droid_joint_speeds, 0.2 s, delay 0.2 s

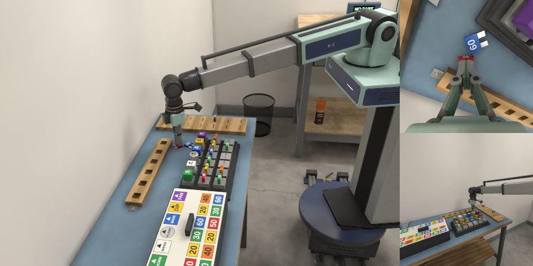R joints -12 82 158 158 0 -82 -11, 801 157 852, 0 0 -100, -39 92 0, 0. Torso joints 701. Base. Camera 709 1254 1588, 0 -84 -54, -100 3 -6

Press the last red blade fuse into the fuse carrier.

[0.00, 0.00, 0.000, 0.000, 0.00, 0.00, 0.00, 1.00, 0.000, 0.000, 0.000, 0.00]
